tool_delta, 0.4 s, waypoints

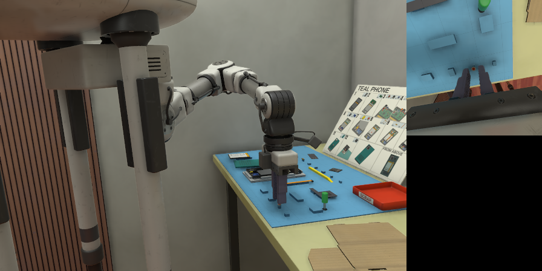R 167 314 734, 0 100 0, 16 0 -99, 18. Base. Camera 346, -1 20 98, 100 6 0

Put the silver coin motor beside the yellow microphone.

R500500511
